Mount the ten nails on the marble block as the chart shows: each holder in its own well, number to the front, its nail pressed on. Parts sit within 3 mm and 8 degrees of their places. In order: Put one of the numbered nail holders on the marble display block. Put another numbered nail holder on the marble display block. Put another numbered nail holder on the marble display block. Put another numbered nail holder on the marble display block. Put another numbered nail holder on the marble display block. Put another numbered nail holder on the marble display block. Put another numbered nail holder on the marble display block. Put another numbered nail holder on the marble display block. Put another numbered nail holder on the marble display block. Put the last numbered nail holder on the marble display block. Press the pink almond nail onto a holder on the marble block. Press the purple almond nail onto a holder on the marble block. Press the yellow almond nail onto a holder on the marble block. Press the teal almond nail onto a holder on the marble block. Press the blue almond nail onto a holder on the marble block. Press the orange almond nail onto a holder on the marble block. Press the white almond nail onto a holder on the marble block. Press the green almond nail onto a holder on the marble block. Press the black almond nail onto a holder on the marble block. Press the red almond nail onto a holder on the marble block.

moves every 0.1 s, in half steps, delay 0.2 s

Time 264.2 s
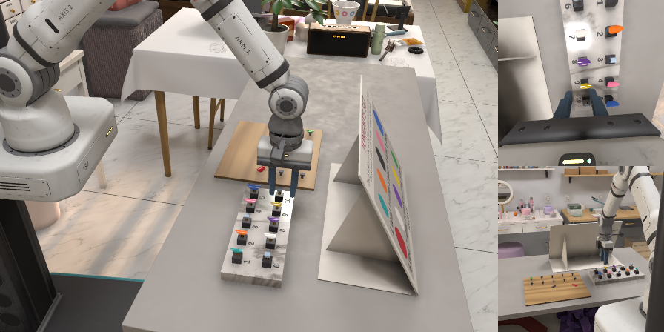C535 R523656444500600500401500517034e459530457

R537500631
R536500630
R536500630
R536500630503502499500
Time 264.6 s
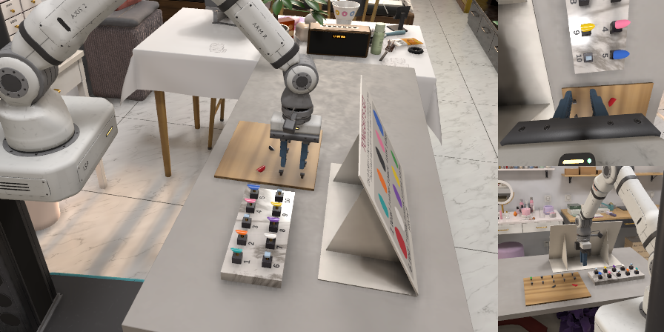C535 R531656475500600499402500518034e463533471

R537500631
R538500629
R537500631
R536502628500502500500
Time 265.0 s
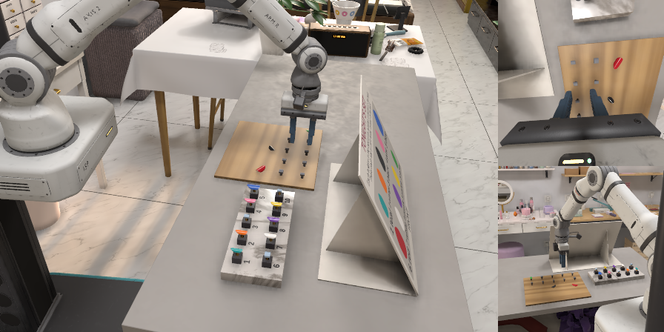C535 R539656501500600500402500519034e466539485

R534508624
R532518615
R524530586
R515538555
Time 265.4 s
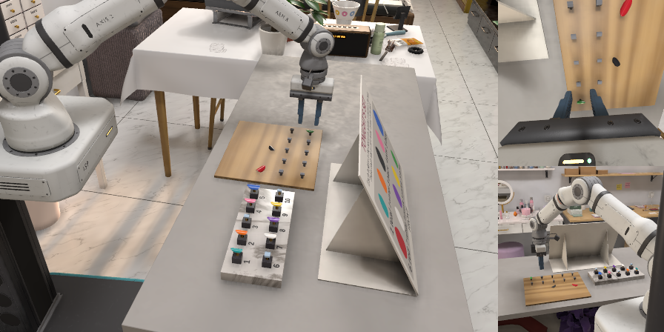C535 R546657528500600499402500519034e469551499

R508532524
R503520508
R500508500
hold
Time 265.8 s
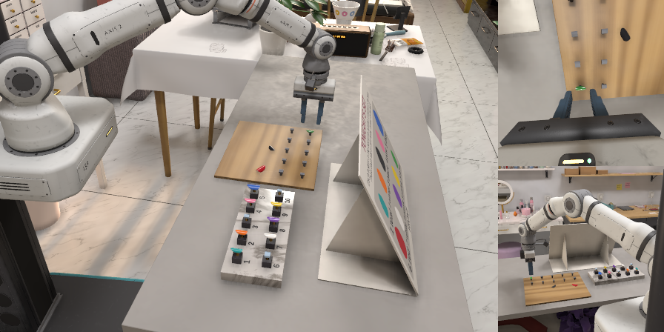C535 R549663538500600500402500519034e472562507

R500500500
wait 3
R500508500500502500500
R500516500500504500500
R500526500500504500500
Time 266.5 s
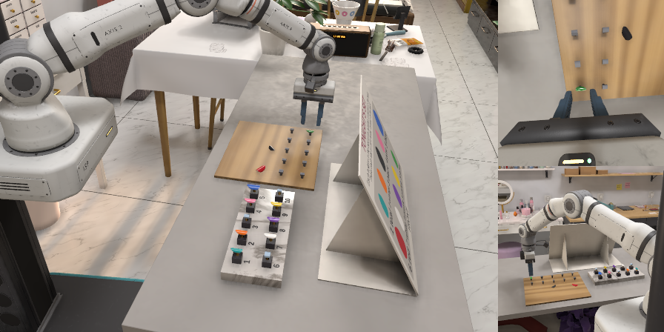C535 R549664538500600500402500519034e473563507

R500528500
R500526500
R500516500
R500506500
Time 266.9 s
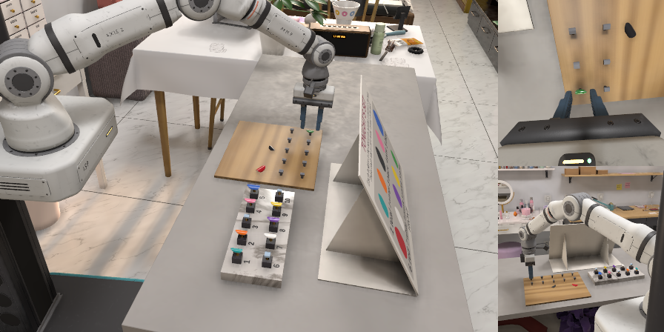C535 R549669538500600500402500522034e473566507

hold
R500500500500500500479
hold
hold
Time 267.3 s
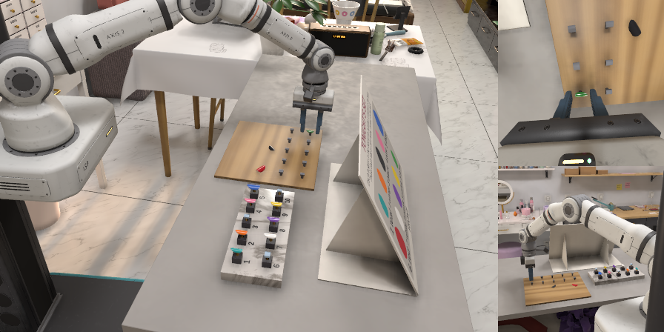C535 R550671538500600500402500522034e474567507

hold
hold
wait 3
R500490500
R499474497
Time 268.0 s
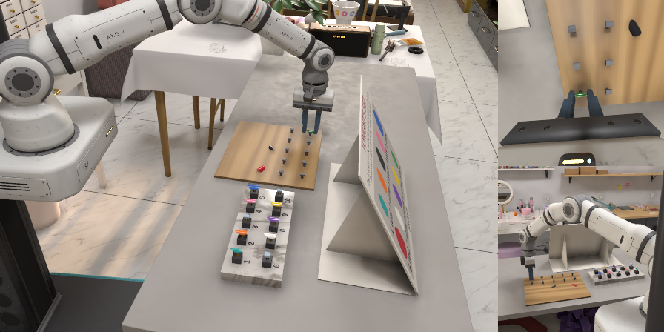C535 R550671538500600500402500522022e474567507

R492446480
R485426454
R471434416
R460458384
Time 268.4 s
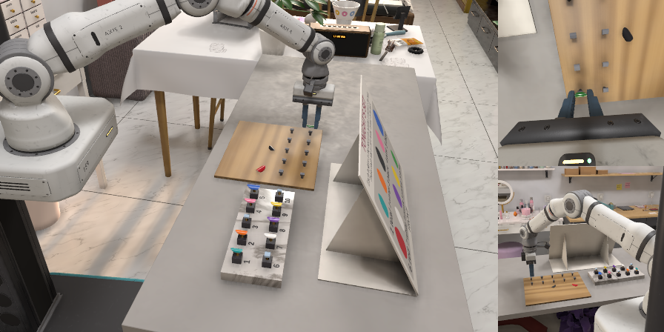C535 R549664535500600500402500521022e473563506

R455480368
R454492365
R454500365
R455500363
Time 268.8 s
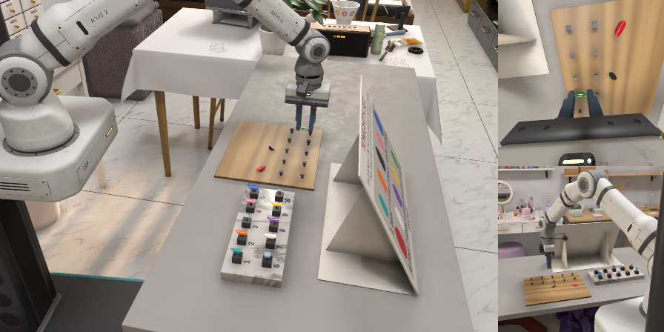C535 R541656512500600501402500522022e468545494

R455500363500498500500
R454500365
R455500370
R458502378497498501500
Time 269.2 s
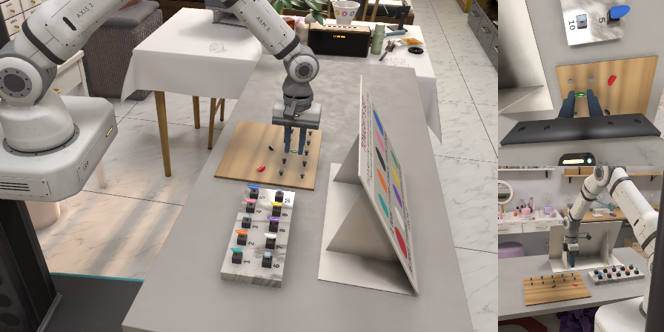C535 R531656484500600501402500521022e463535480

R466504398
R474508422
R485508454
R492508480
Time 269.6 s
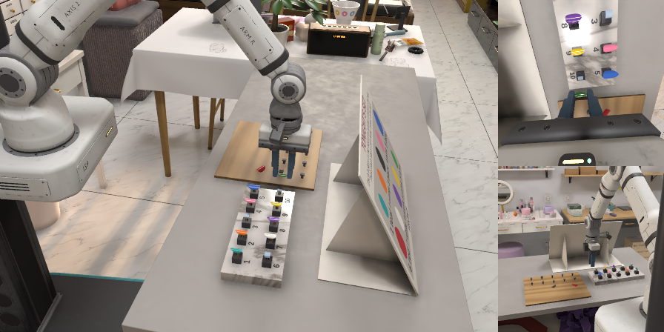C535 R524657461500600500402500520022e460530466

R498504495
R500504500
hold
R500500500
